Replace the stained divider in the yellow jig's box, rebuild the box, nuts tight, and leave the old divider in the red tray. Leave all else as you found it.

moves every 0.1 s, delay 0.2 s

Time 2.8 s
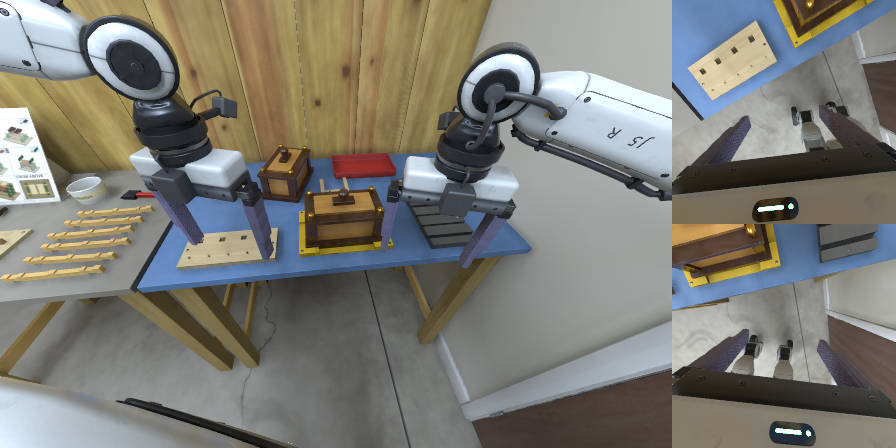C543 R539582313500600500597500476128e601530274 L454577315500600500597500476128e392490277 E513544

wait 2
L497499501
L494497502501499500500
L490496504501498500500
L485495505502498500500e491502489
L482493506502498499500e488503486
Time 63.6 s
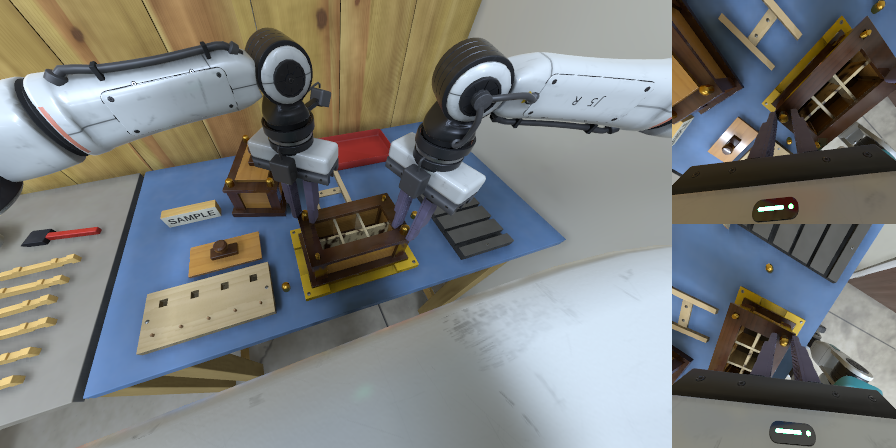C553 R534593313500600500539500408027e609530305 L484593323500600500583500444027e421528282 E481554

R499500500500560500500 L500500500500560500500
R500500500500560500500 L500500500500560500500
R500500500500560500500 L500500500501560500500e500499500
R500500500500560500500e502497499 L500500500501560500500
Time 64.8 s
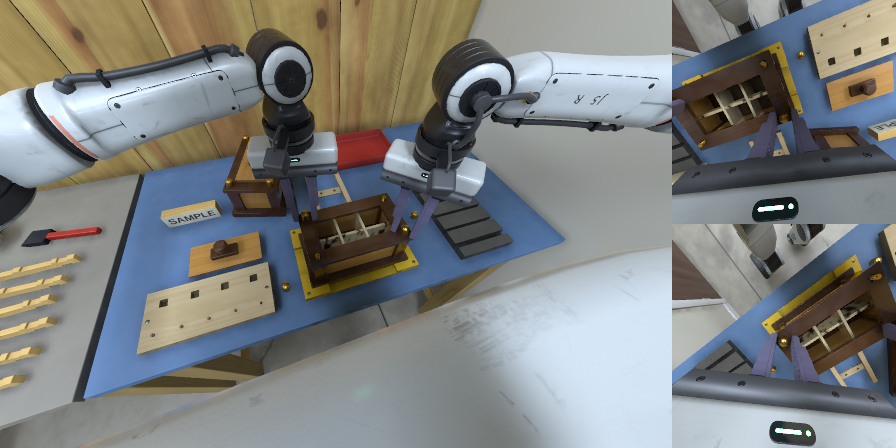C553 R534593313500600500416500554021e609529305 L484593323500600500400500499027e421530282 E481554

L500500500500500500500
hold
R500500500500495500500 L500500500501496500500
R500500500500475500500 L500500500501475500500
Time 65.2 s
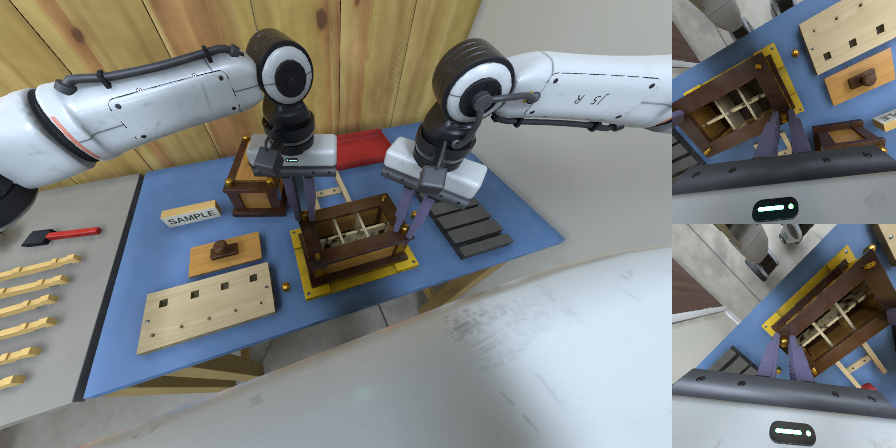C553 R534593313500600500416500555016e609529305 L484593323500600500400500500016e421530282 E481554

R500500500500453500500 L500500500500453500500e500498500
R500500500500442500500 L500500501500442500500
R500500500500440500500 L500500500500440500500
R500500500500440500500e500499500 L500500500500440500500e499497499
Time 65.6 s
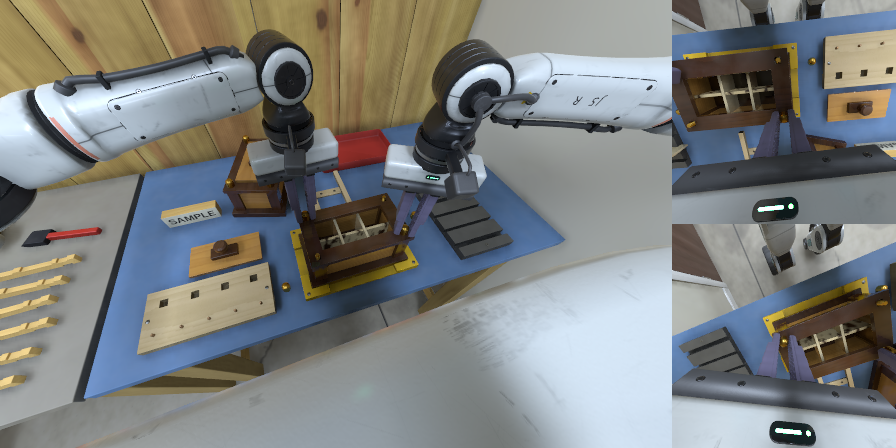C553 R534594313500600500400500500016e609530305 L484594323500600500416500446016e421531282 E481554

R500500500501440500500 L500500500500440500500
R500499500501440500500 L500500500500440500500
R500499501500440500500 L500500500500440500500e500498500
R500500501500440500500 L500500500500440500500
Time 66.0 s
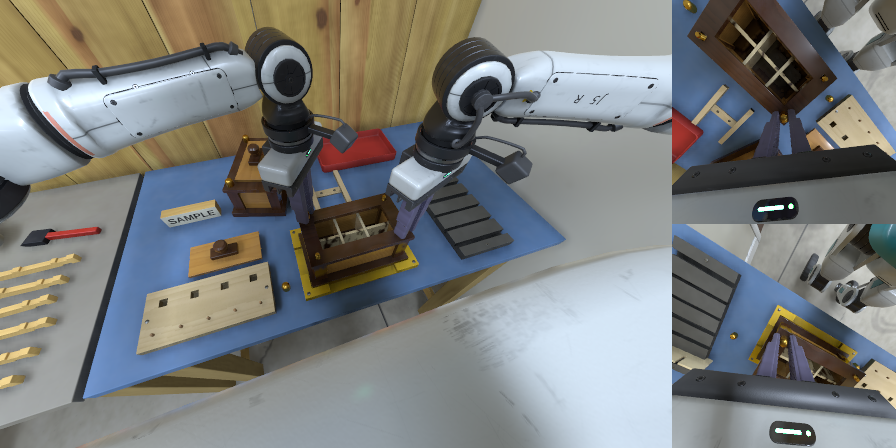C553 R534593313500600500438500422016e609530305 L484593323500600500490500400016e421529282 E481554

R500500500501440500500 L500500500500440500500e499495499
R500500500501440500500 L500500500500440500500
R500500500500440500500e499498500 L500500500499440500500
R500499501500440500500 L500500500499440500500
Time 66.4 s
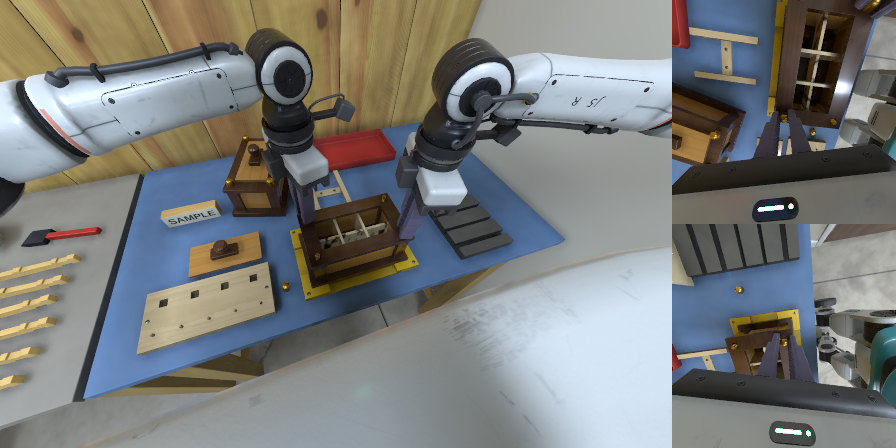C553 R534593313500600500523500403016e609531305 L484593323500600501572500430016e421528282 E481554

R500499501500440500500 L500500500500440500500e501495500
R500499500500440500500 L500500499500440500500
R500500500501440500500 L500500499500440500500
R500500500501440500500 L500500500500440500500
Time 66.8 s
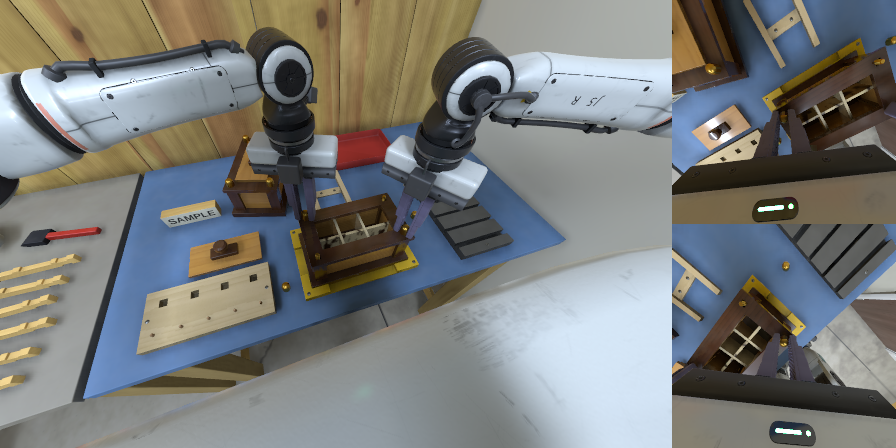C553 R534593313500600500595500468016e609531305 L484593323500600501597500524016e421526282 E481554

R500500500500440500500 L500500500499440500500e500495499
R500500500499440500500 L500500500500440499500
R500499500500440500500e499499500 L500499500500440500500
R500497500500440500500 L500497500500440500500
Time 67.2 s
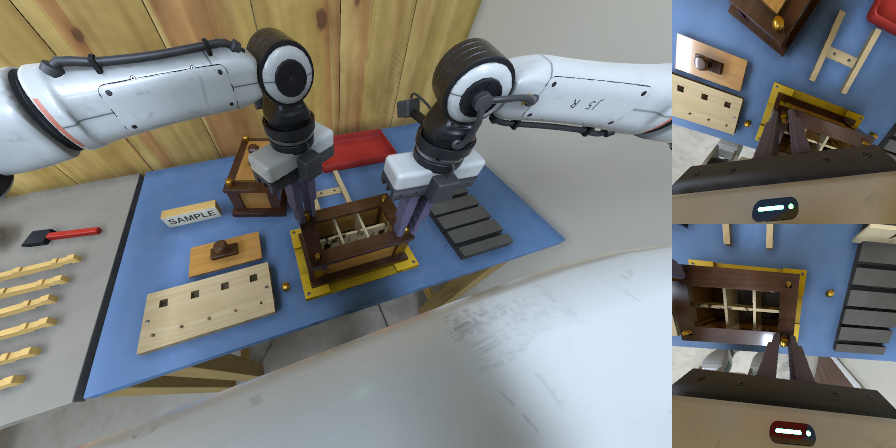C553 R534593313500600500590500544016e609532305 L484593323500600500552500586016e421525282 E481554

R500496500500444500500 L500495500500444500500
R500497499500465500500 L500497500500465500500
R500499500500487500500 L500499500500487500500
R500500500
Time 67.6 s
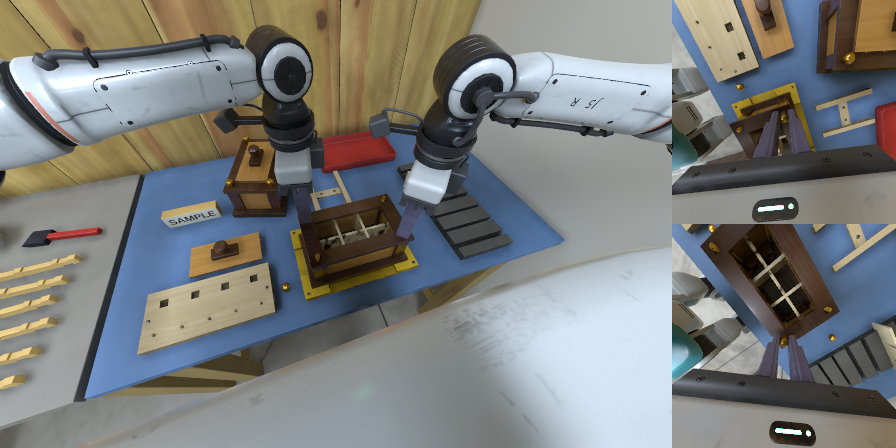C553 R534592313500600500536500593016e609533305 L484592323500600500480500598016e421524282 E481554

hold
hold
R500494500500510500500 L499490500500510500500e499493498
R501488500500522500500e500492499 L497481499500521500500e498488497
R506484501500534500500e503491496 L485486495500530500500
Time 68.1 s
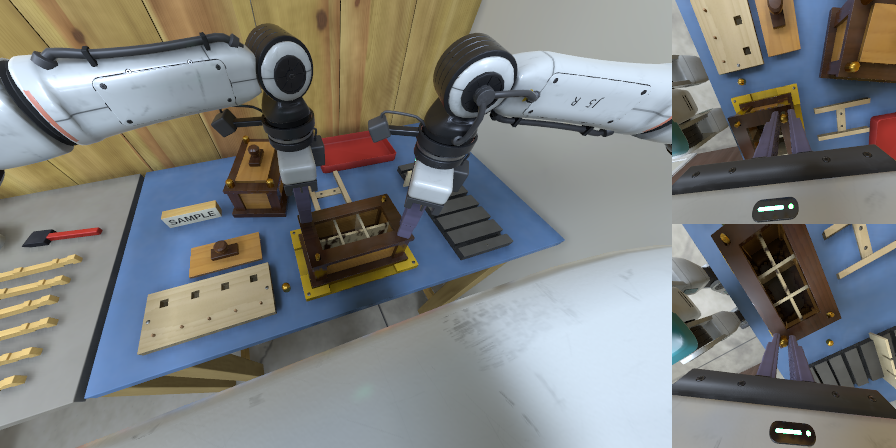C553 R534592313500600500536500593016e609532305 L484592323500600500479500598016e421523281 E481554

R512485503500543500500e509492491 L473499491500538500500
R519495505500550500500 L466519490500546500500
R525507506500554500500 L467537491499553500500
R526517505500556500500 L475549492499556500500
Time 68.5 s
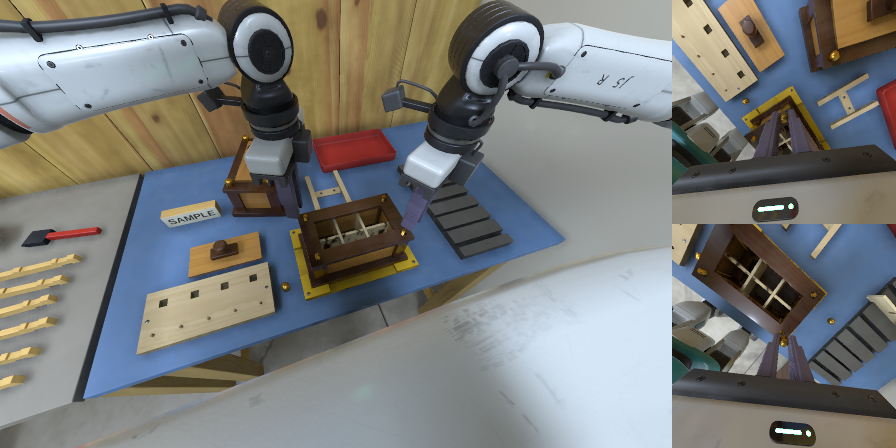C553 R539586314500600500585500552016e613529301 L474590320500600501538499592016e412523278 E481554

R523521505500556499500 L483551494500554500500e486525494
R519524504500556500500 L491545497500542500500
R517525504500556500500 L496537499500528500500
R514527503500556500500 L499527500501514501500
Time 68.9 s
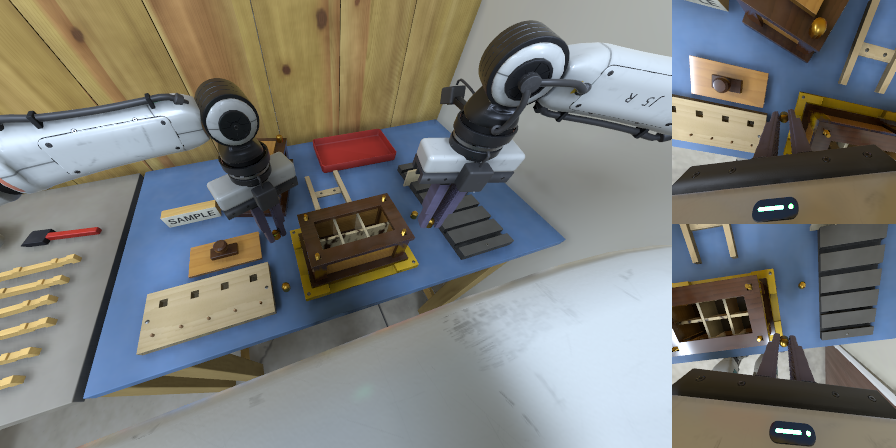C553 R549594316500600500596500471016e621533293 L466611317501600499591500541016e405534275 E481554

R511529503500556500500e507504491 L500519500501505501500
R508530502500556500500e505502494 L500509500
R506529501500554500500
R503526501501543500500
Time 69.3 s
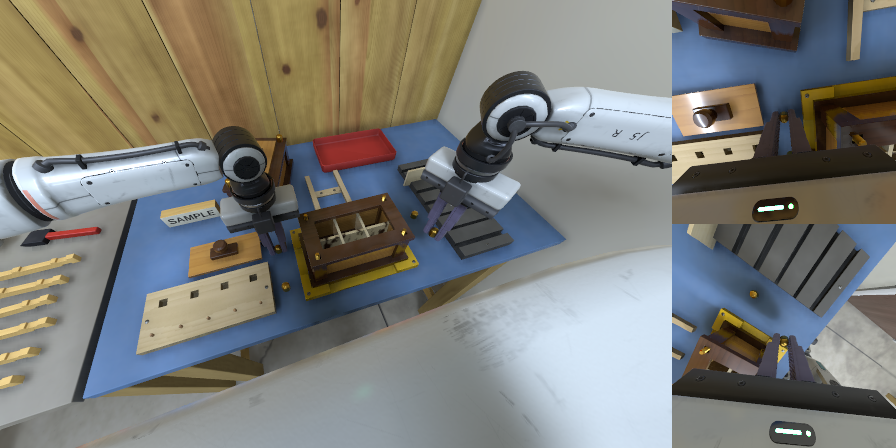C553 R554605318500600500552500414016e623535289 L466620317500600500596500529016e405539275 E481554

R501523501501530500500
R500519500500516500500
R500515500
R500509500
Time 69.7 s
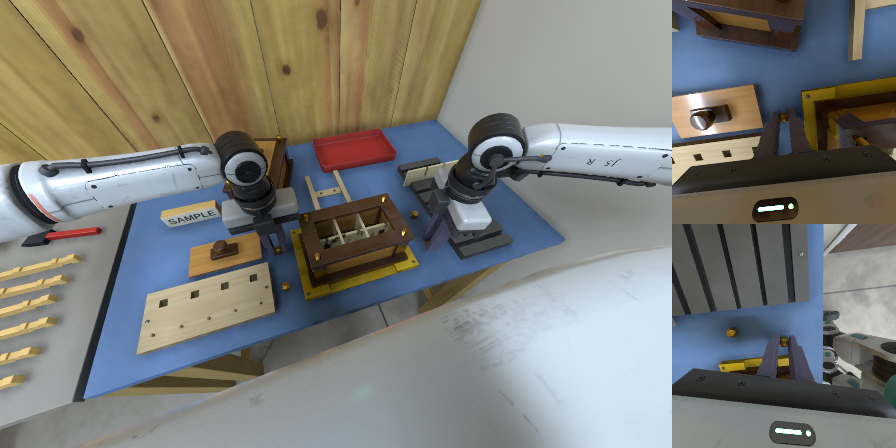C553 R555617318501600500496500400016e623538289 L466620317500600500596500529016e405539275 E481554

R500502500501500500500
hold
R500500500
R500500500500500501513 L500500500500500500513
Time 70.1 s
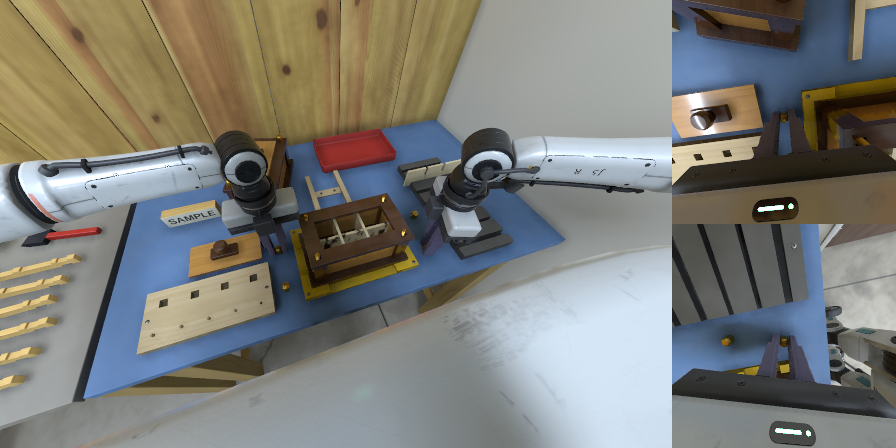C553 R555620318500600500495500400016e623538289 L466620317500600500596500529016e405539275 E481554

hold
hold
hold
hold
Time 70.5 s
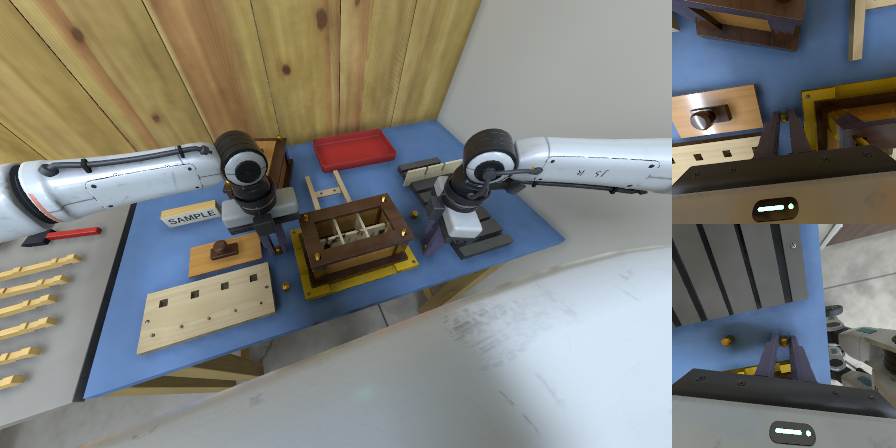C553 R555620318500600500495500400029e623538289 L466620317500600500596500529017e405539275 E481554

hold
R500498500 L500499500
R500490500 L500491500
R500480500 L500482500500500500490
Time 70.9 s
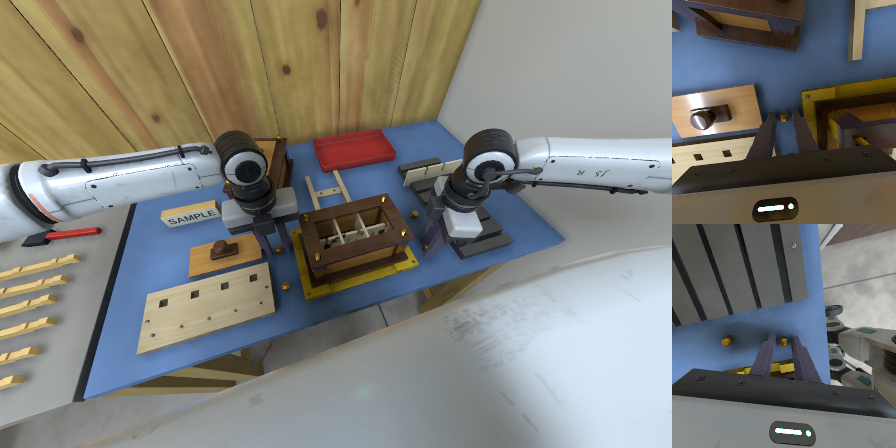C553 R555619318500600500495500400029e623538288 L466619317500600500596500529029e405539275 E481554

R500472500 L498473498
R499466499500499500516 L495467494
R492459497500496499500 L489462485
R482455495499492499500 L482460476e476478482
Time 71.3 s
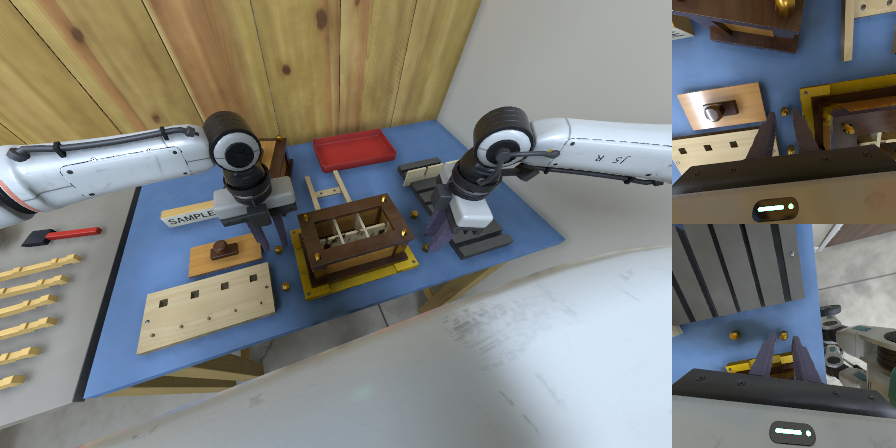C553 R555606317500600501496501400029e624536287 L464607315500600501596500529026e403534274 E481554

R467458491499490500500e478487529 L478463471e474478478
R455465488500489500500e468484538 L478468471
R448474486500489500500e456485543 L483477478
R444484484499489500500e450486542 L488486485
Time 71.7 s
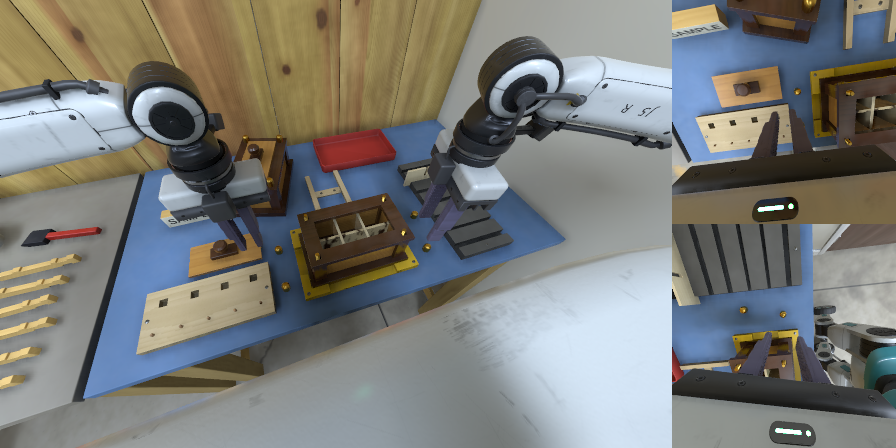C553 R539589313500600501512501401045e615531299 L455591304500600501596500529019e392525265 E481554

R444496484499490500500 L494494492
R448506485500490500500
R463518489500492501500
R480526494500495501500
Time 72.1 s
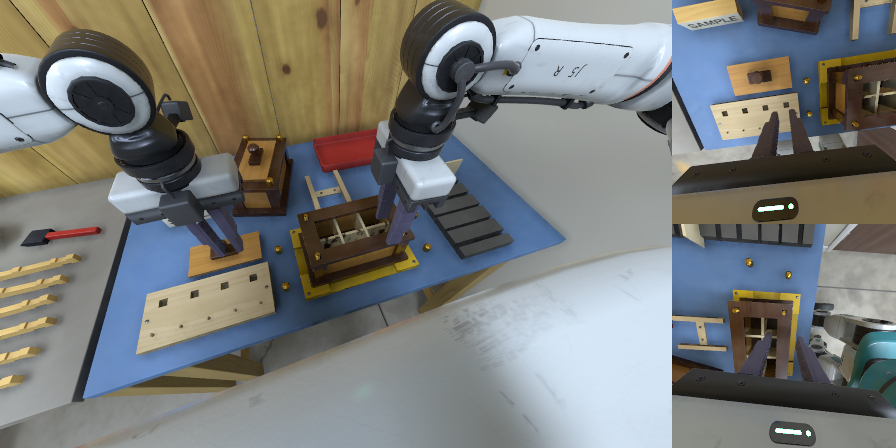C553 R516588307501600500527500404045e592526316 L453588301500600501596500529019e389523261 E481554

R493527498
R498522500500499501460
R500512500500499501460
R500504500500500501460
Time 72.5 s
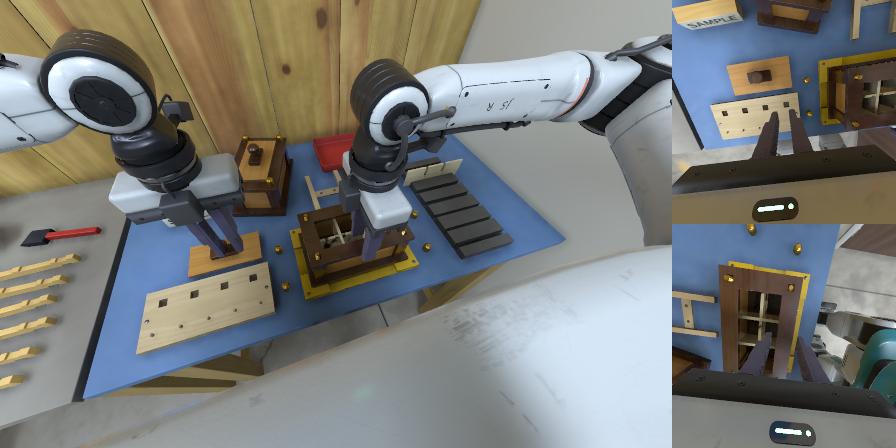C553 R513598306500600500530500405045e587531318 L453589301500600500596500529019e389523262 E481554

hold
R500500500500500500460
R500500500500500500490
R500500500500500500490
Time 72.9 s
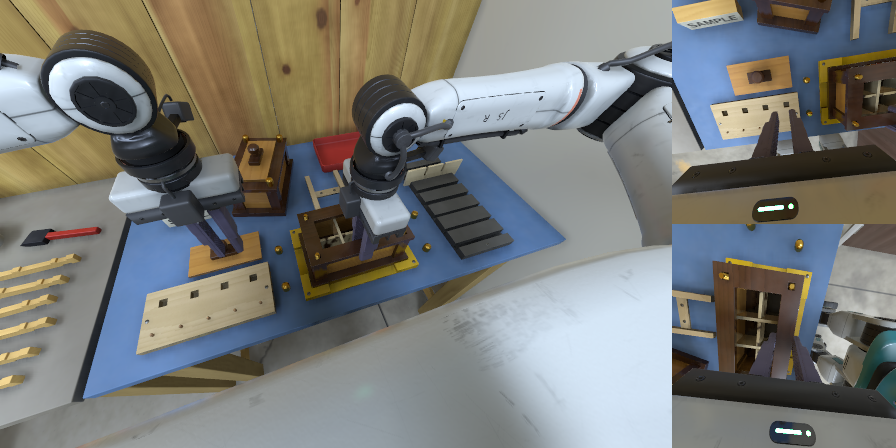C553 R513598306500600500530500405029e587532318 L453589301500600500596500529019e389523262 E481554

R500500500500500500490
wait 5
R500489500
R500477501
R499467505
R498461510500501499500
R495458524500502499500
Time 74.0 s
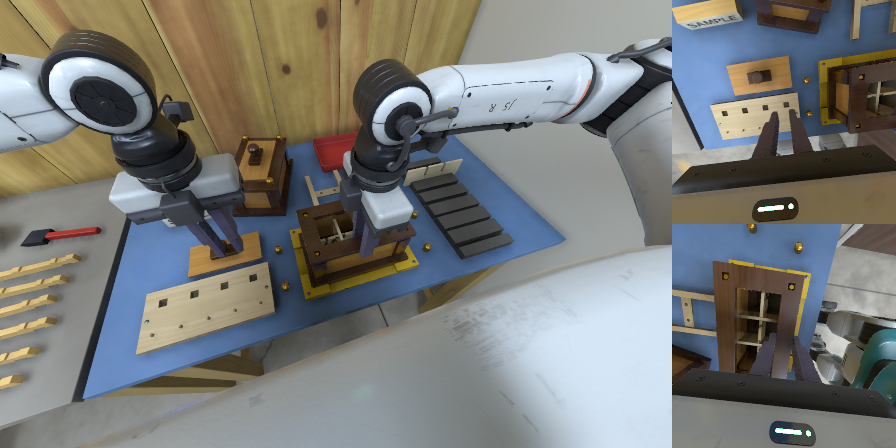C553 R513592306500600500530500405029e587528318 L453589301500600500596500529019e389523262 E481554

R491460539500502500500e490482501
R489469550500502500500e488485502
R488481556501502500500
R488500557501502500500
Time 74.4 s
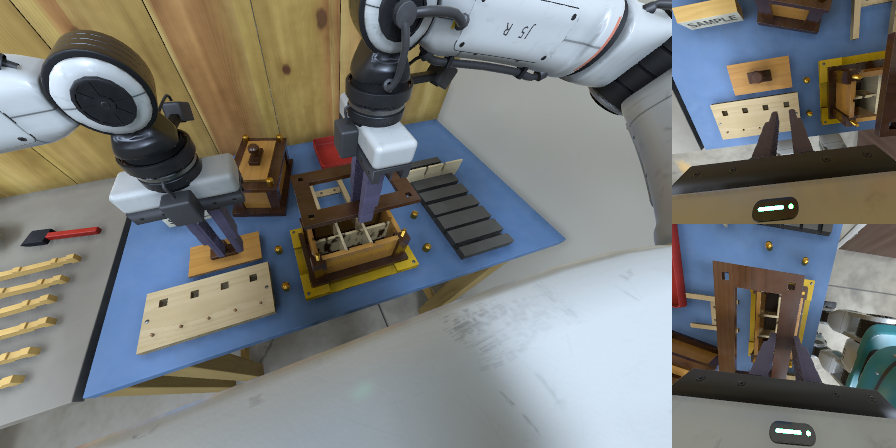C553 R510575319500600499527499404029e583521319 L453589301500600500596500529019e389523262 E481554

R488517555501502500500
R490536546502502500500
R492550534502502500500
R495558521502502500500
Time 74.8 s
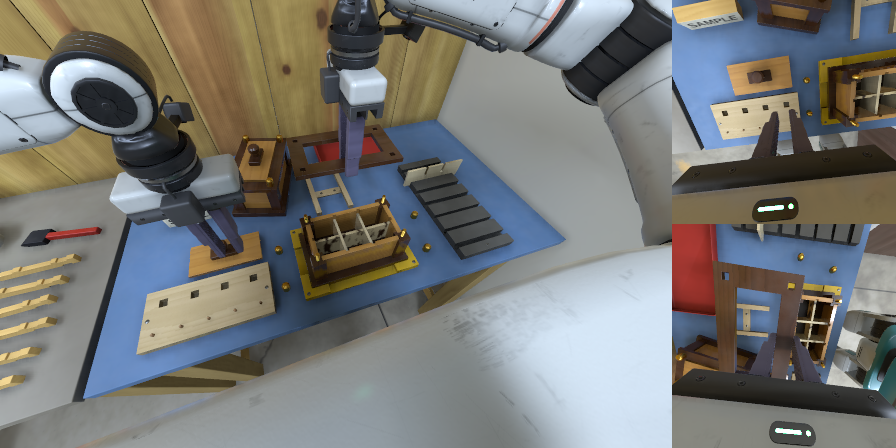C553 R505579345500600499524499403029e575524321 L453589301500600500596500529019e389523262 E481554

R498558512502502501500
R499550505
R500540501
R500533500
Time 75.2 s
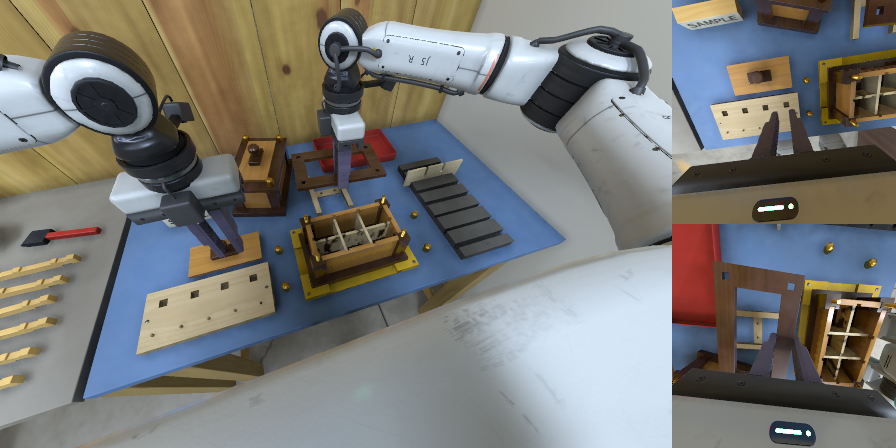C553 R504600351500600500521500402029e573535322 L453589301500600500596500529019e389523262 E481554

R500531499500501500500e498510500
R500525500
R500517500
R500508500
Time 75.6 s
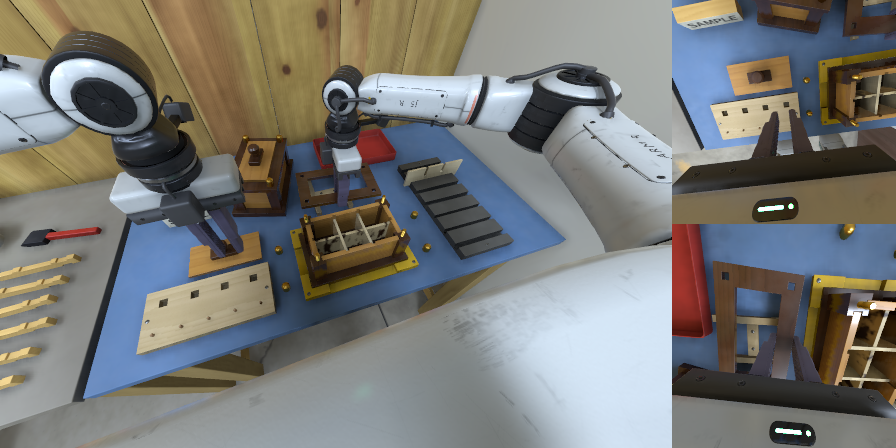C553 R504616351500600500520500402029e573540322 L453589301500600500596500529019e389523262 E481554

hold
R500500499
hold
R500500500500499500517
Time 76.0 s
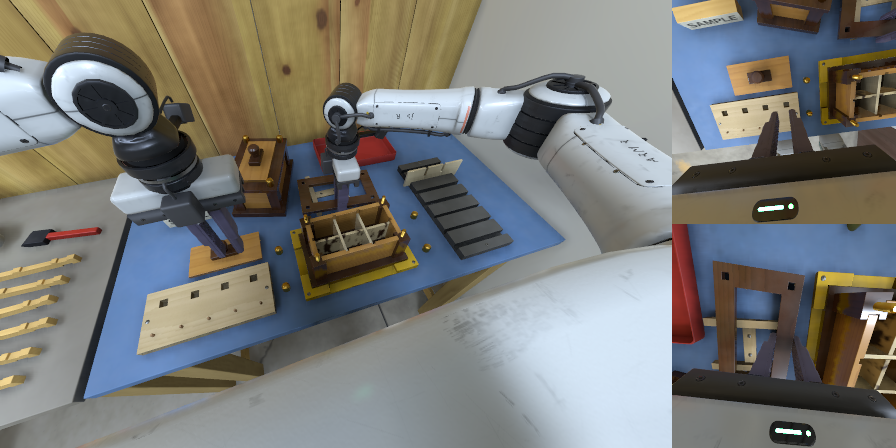C553 R504618351500600500520500402029e573541322 L453589301500600500596500529019e389523262 E481554

hold
hold
hold
R500498500
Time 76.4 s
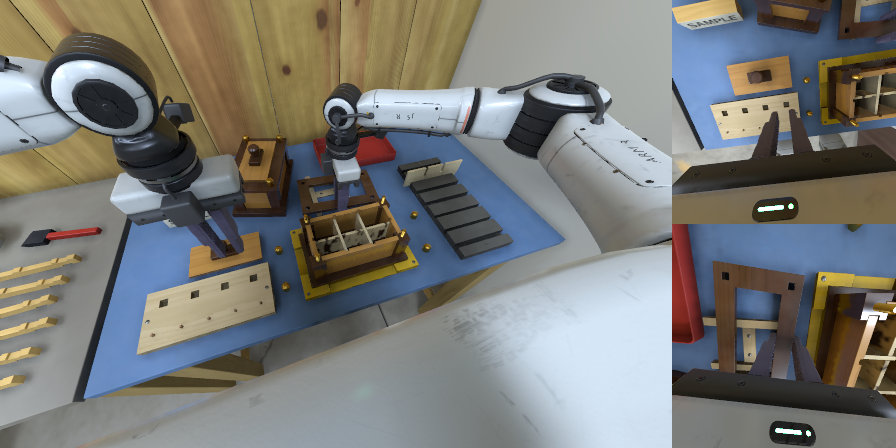C553 R504618351500600500521500402046e573541322 L453589301500600500596500529019e389523262 E481554

R500490500
R500480499500498500474
R500469497500487500500
R502460494500474500500
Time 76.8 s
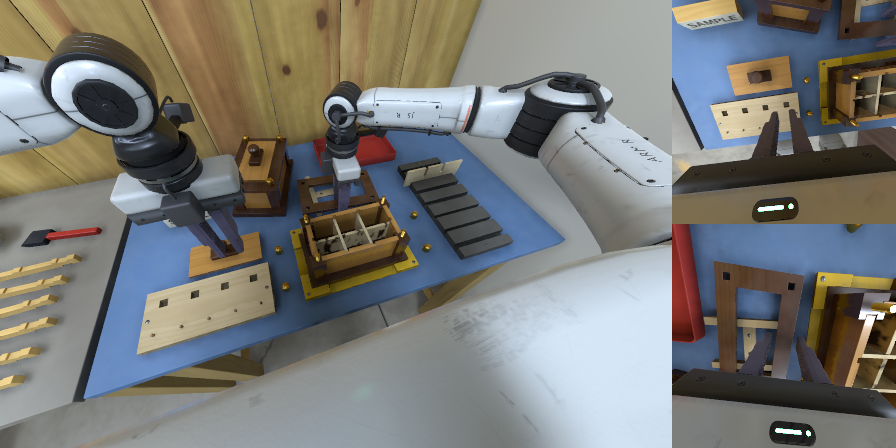C553 R504615351500600500522500402046e573539322 L453589301500600500596500529019e389523262 E481554

R507455484500462500500
R512455472500453499500
R516463460500449499500
R519474452500449500500
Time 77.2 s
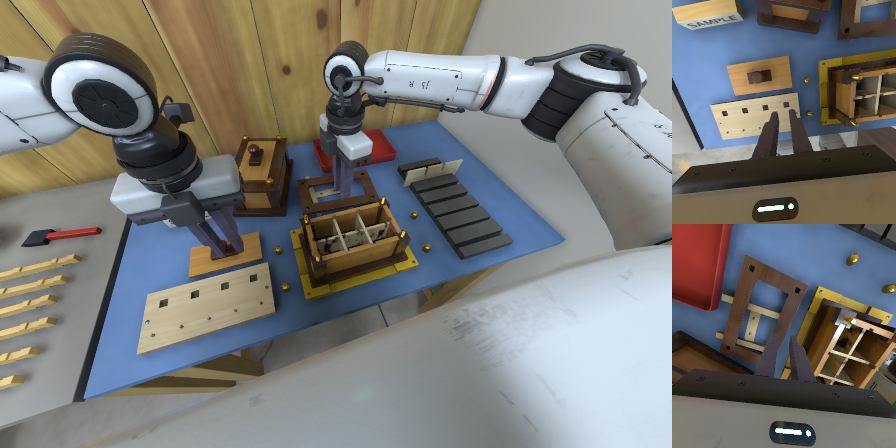C553 R506595344500600501569501428020e578531321 L453589301500600500596500529019e389523262 E481554

R521487448499449499500
R521499448499450499500
R517513457499456499500e520504492
R512524470499464499500
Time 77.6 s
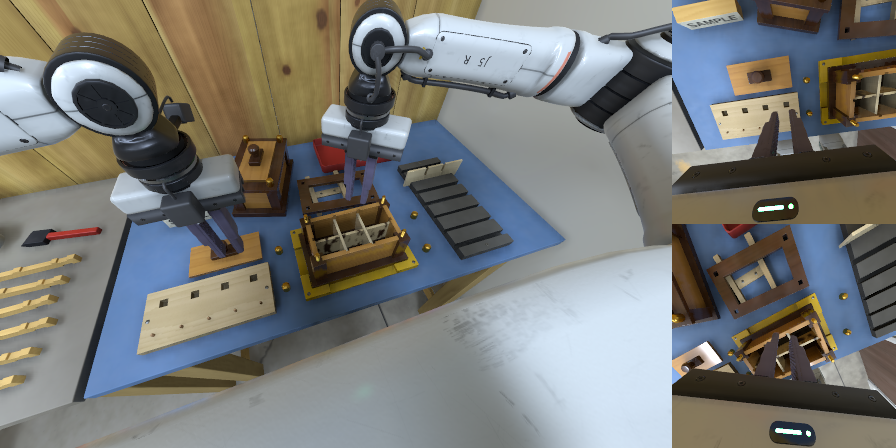C553 R515588323500600501600501495020e589530317 L453589301500600500596500529019e389523262 E481554

R506528484499479499500
R502529494499493500500
R500527499499499500500
R500522500499500500480
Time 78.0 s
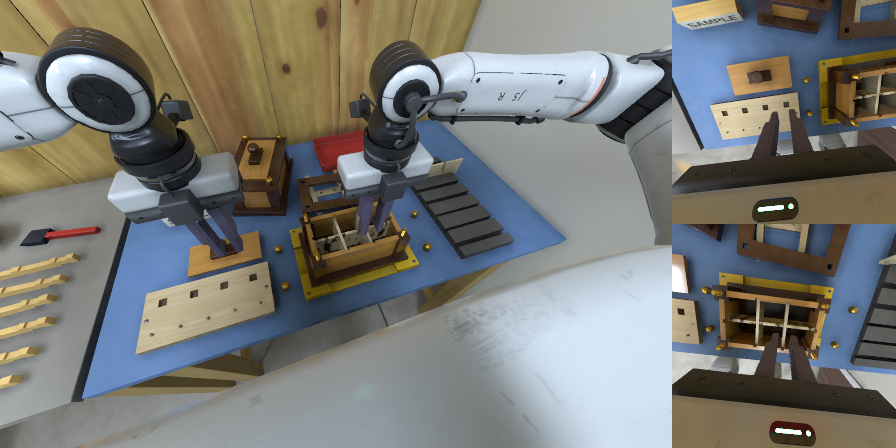C553 R518597314500600501596500529020e593533316 L453588301500600500596500529019e389523262 E481554

R499512500
hold
hold
hold
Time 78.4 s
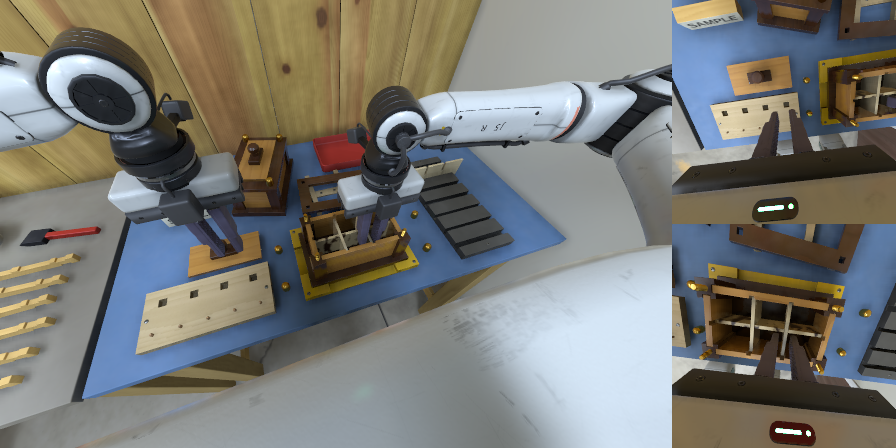C553 R518605314500600500596500530020e593536316 L453588301500600500596500529019e389523262 E481554

hold
hold
hold
R500490500
R500479500
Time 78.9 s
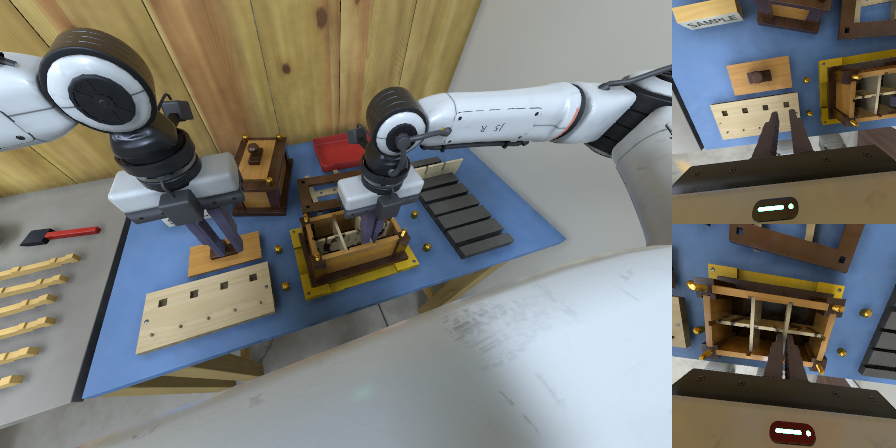C553 R518605314500600500596500530005e593536316 L453588301500600500596500529019e389523262 E481554

R500471500
R500467500 L501499500
R500465500 L505491501
R502466501500502499500 L512484502
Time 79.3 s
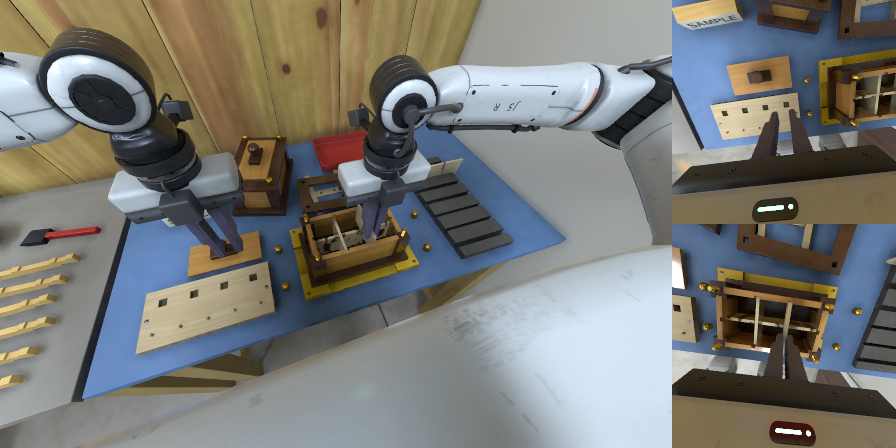C553 R518593314499600500596500529005e593531316 L453588301500600500596500529019e389523262 E481554

R510469507500510500500e507484495 L528483506
R520475515500519500500e517488490 L545488509
R534486524500527500500e529495483 L556496511
R545496532500533500500 L558504512
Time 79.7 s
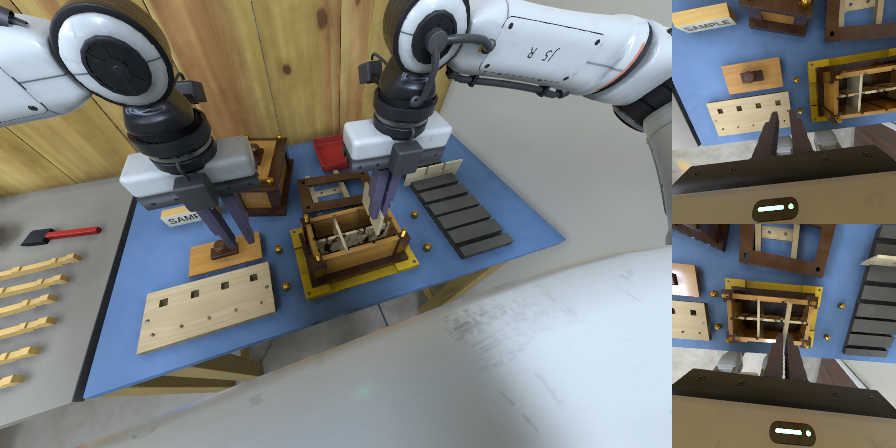C553 R524580319500600500599500510005e596526314 L468582303500600500596500529019e398519269 E481554

R549503535500535500500 L557510512
R549509535500535500500 L556515511
R548514535500535499500 L553523510e546509517
R548517535500534499500 L547529509e543512513
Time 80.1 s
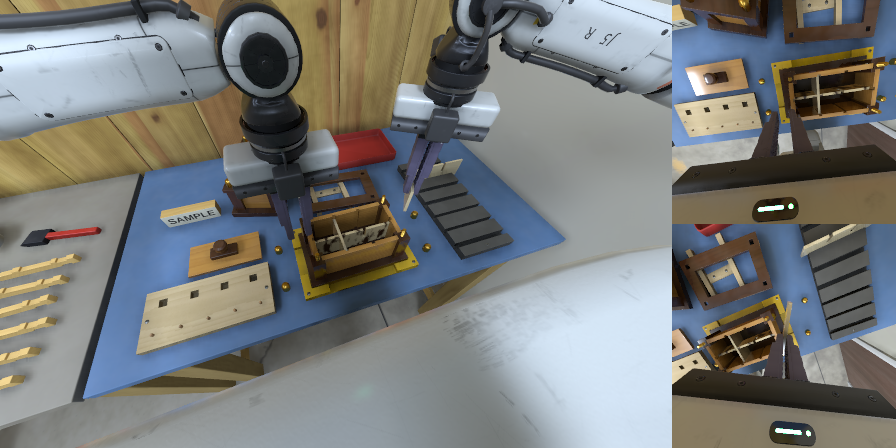C553 R542581332499600500594501465005e611528303 L490586308499600500596501529019e420520281 E481554

R547521534501534499500 L531532507
R545525533501535499500 L515532504
R541529530501534499500 L504528502
R536534526501532500500 L500522500
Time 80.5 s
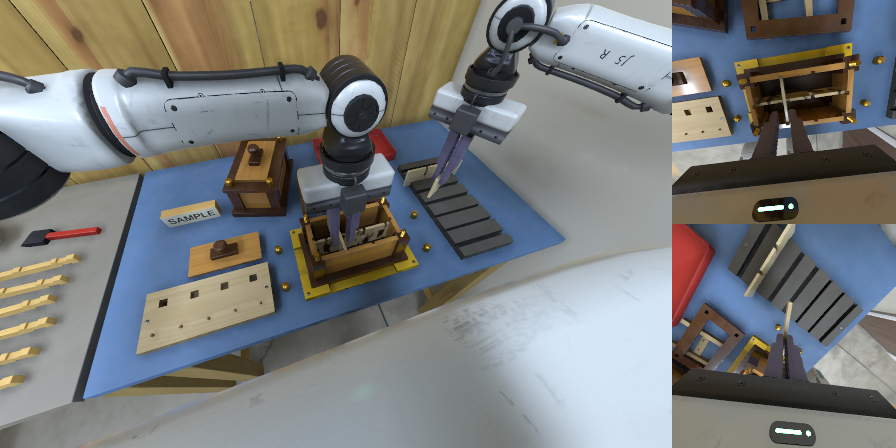C553 R565591348500600499558500418005e618532296 L504601310499600500596501529019e434526285 E481554

R524535517501524500500 L500512500
R510533509501515500500 L500504500
R502525503501507499500
R499517500 L499500500500500499480
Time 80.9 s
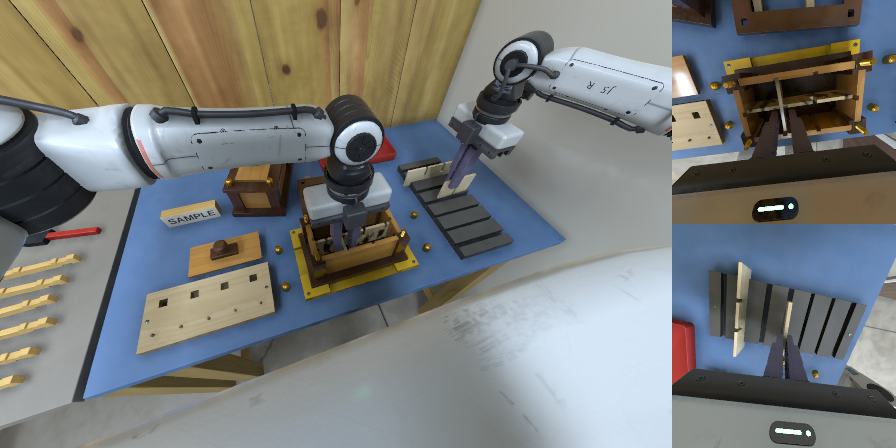C553 R574605354500600500530500405005e619536294 L504605310500600500596500529019e434530285 E481554

R499509500
hold
hold
hold
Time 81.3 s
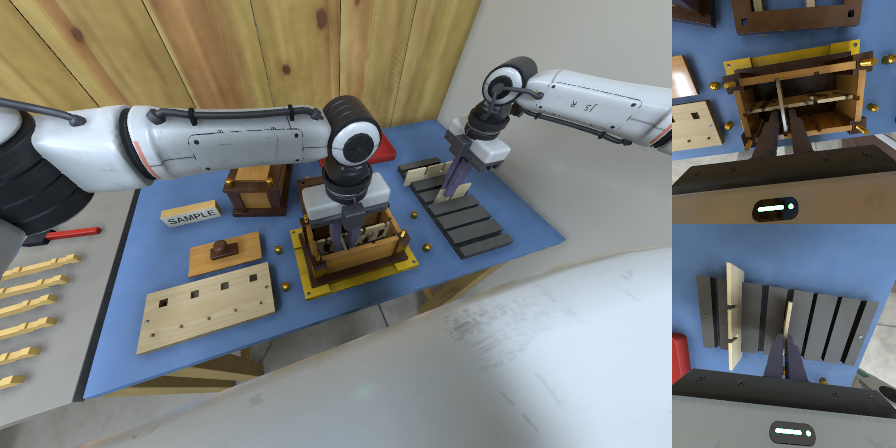C553 R574609354500600500529500404005e619537295 L504605310501600500596499529016e434530285 E481554

hold
hold
hold
R500500500500500500515
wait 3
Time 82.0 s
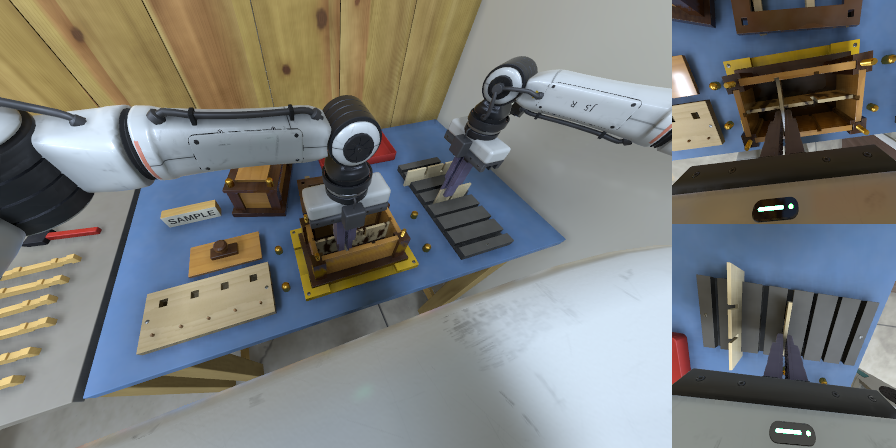C553 R574609354500600500529500404005e619537295 L504605310500600500596499529005e434530285 E481554

R500494500 L500494500
R500483500 L500484500
R496473498e500491500 L500474500e498494499
R490467494 L500467500e500481498
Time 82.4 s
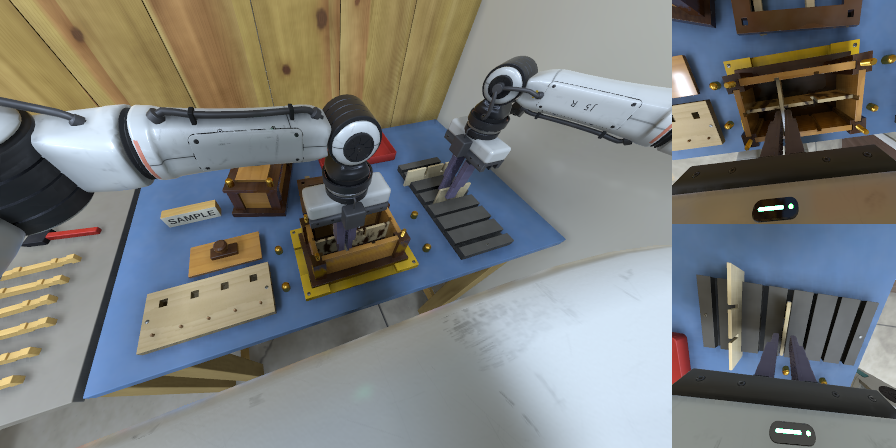C553 R574607354500600500529500404020e619536294 L504603310500600500596500529005e434529285 E481554

R477466487 L500464500e501475497
R461471477 L500463500e502478497
R451478472 L491467495
R446485469 L477472489
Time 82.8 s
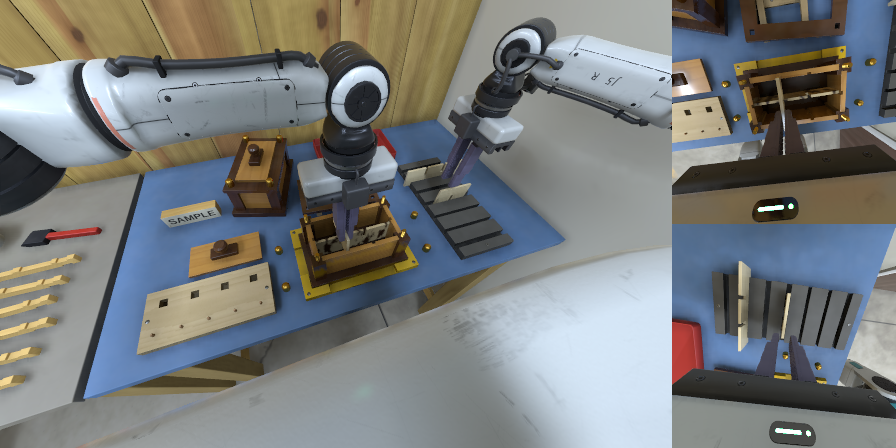C553 R564592349500600501529501404020e617532296 L504587310501600500596499529005e433521284 E481554

R444490469 L462480481
R444494468 L451488475
R444498468e470494524 L444497471e446498478
R444503468e464494525 L442503470
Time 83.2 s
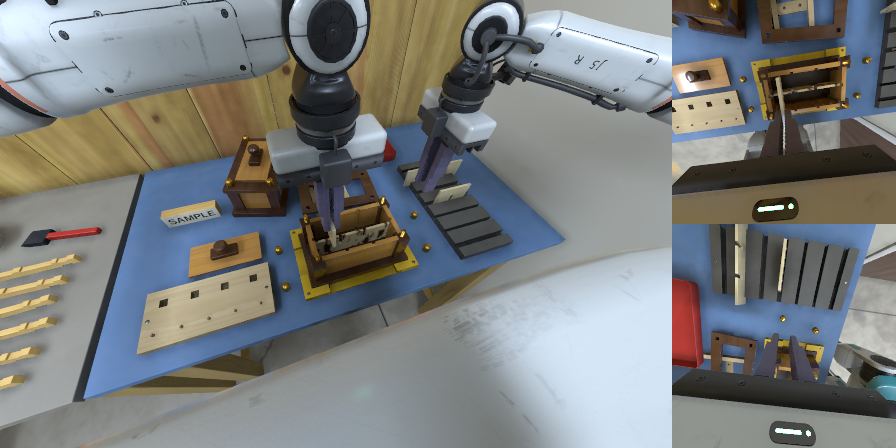C553 R540587335501600501529500404020e608530306 L490578303501600501596499529005e418516279 E481554

R446508469e461496524 L443506471
R448515470499499501500 L445507472
R458523476 L453508475
R475530485500500501500 L466507481
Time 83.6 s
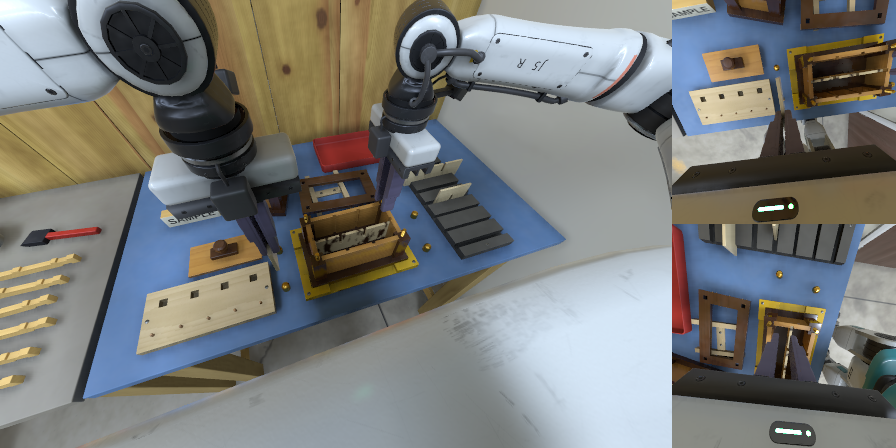C553 R519589323501600501529500404020e591528317 L468579292501600501596499529005e394518265 E481554

R490531494 L481504490
R497527499 L493502496
R499519500500500501480
R500508500
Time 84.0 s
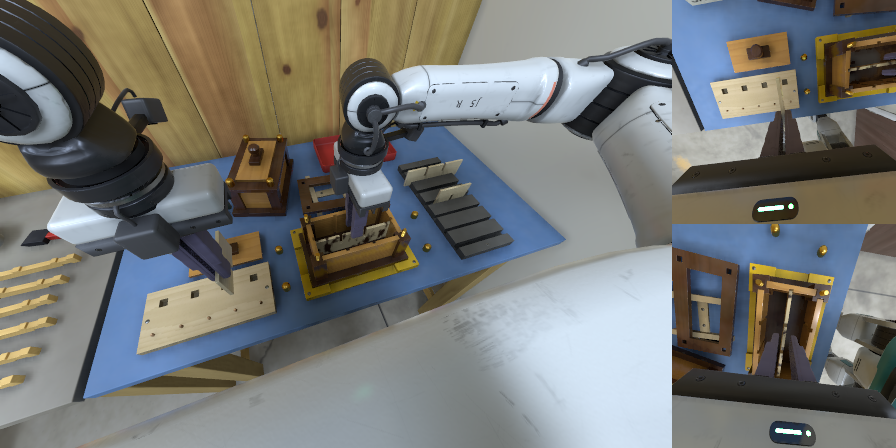C553 R509602318501600500530500404020e584534320 L455581286501600501596499529005e385521257 E481554

hold
hold
hold
hold
